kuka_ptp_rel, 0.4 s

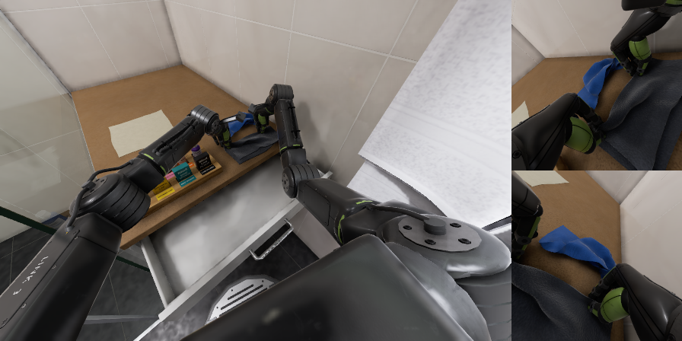R joints 51 8 13 65 8 -82 -21, 660 -321 839, 0 -2 -100, 99 12 -1, 2, tips 15 31 124, 21 48 125, 4 49 126, -13 47 122, -27 49 109. L joints 76 -12 -75 42 52 -55 40, 625 -159 839, -4 -15 -99, -95 33 -1, 1, tips 16 -32 124, 21 -49 125, 6 -48 125, -13 -47 122, -28 -49 109. Torso joints 344. Base. Head -25 50. Camera 92 -34 1309, 58 -27 -77, -42 -91 0

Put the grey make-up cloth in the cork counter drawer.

R: PTP_REL {A1 -0.18, A2 -0.09, A3 -0.01, A4 0.10, A5 -0.04, A6 0.18, A7 0.02}
R: GRIP(0.0)
R: SET_middle({middle_x 0.4, middle_y -1.3, middle_z -0.4})
L: PTP_REL {A1 0.62, A2 0.46, A3 -2.05, A4 0.72, A5 1.42, A6 0.54, A7 1.11}
L: GRIP(0.0)
L: SET_thumb({thumb_x 1.0, thumb_y -1.0, thumb_z 0.0})
SET_torso({t1 22.4})
